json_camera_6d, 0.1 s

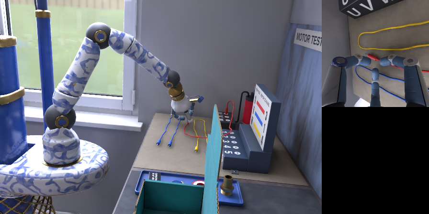R 124 56 1362, 33 67 66, -59 70 -41, 22, tips 0 -19 133, 16 10 133, -17 10 132. Base. Camera 496, 6 -95 -31
{"arm": {"position": [0.124, 0.056, 1.362], "rotation": [0.735, 0.256, -0.628, -0.591, 0.697, -0.407], "gripper": 0.022, "thumb": [0.000, -0.019, 0.133], "index": [0.016, 0.010, 0.133], "middle": [-0.017, 0.010, 0.132]}, "base": [0.000, 0.000, 0.000]}

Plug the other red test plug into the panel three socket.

{"arm": {"position": [0.125, 0.056, 1.363], "rotation": [0.733, 0.252, -0.632, -0.590, 0.698, -0.406], "gripper": 0.023, "thumb": [0.000, -0.019, 0.133], "index": [0.017, 0.010, 0.133], "middle": [-0.017, 0.010, 0.132]}, "base": [0.000, 0.000, 0.000]}
